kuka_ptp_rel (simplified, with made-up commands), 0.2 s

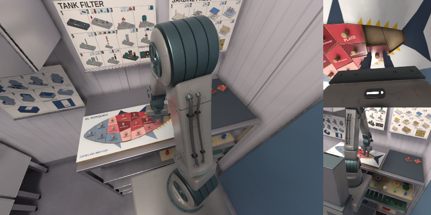R joints -18 15 -15 133 7 33 10, 410 25 41, 0 0 -100, -22 -97 1, 33. Torso joints 533. Base. Head -17 49. Camera -1 127 641, 63 -19 -75, -29 -96 0

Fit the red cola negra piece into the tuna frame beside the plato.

PTP_REL {A1 -0.12, A2 -1.91, A3 -0.67, A4 -0.71, A5 -1.15, A6 2.39, A7 0.72}
